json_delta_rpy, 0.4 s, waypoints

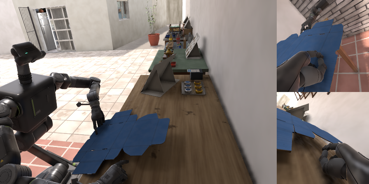R 668 -256 -10, 31 55 -78, 37 68 63, 0, tips 33 78 94, 29 110 122, 6 40 64, -10 37 58, -22 37 55. L 396 82 -23, 11 -18 -98, -51 84 -21, 0, tips 33 -78 94, 29 -111 121, 5 -40 64, -10 -38 59, -22 -38 54. Base. Camera 910 -783 664, -22 88 -42, 97 21 -8

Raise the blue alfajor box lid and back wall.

{"right": {"position": {"x": 22.5, "y": 50.0, "z": -3.8}, "rotation": {"roll": 0.1, "pitch": 0.3, "yaw": -0.1}, "thumb": {"thumb_x": -0.3, "thumb_y": -0.2, "thumb_z": 0.8}, "index": {"index_x": 0.0, "index_y": -0.4, "index_z": -0.1}, "middle": {"middle_x": 0.0, "middle_y": -0.4, "middle_z": 0.6}, "ring": {"ring_x": -0.1, "ring_y": 0.0, "ring_z": -0.1}, "little": {"little_x": 0.2, "little_y": 0.1, "little_z": 0.0}}, "left": {"position": {"x": 0.7, "y": -0.1, "z": -1.4}, "rotation": {"roll": 0.2, "pitch": 0.1, "yaw": 0.1}, "thumb": {"thumb_x": 0.4, "thumb_y": 0.2, "thumb_z": 0.1}, "index": {"index_x": -0.9, "index_y": 1.1, "index_z": 0.8}, "middle": {"middle_x": 0.0, "middle_y": 0.0, "middle_z": -0.1}, "ring": {"ring_x": 0.0, "ring_y": 0.0, "ring_z": -0.1}, "little": {"little_x": 0.4, "little_y": 0.8, "little_z": 0.3}}}
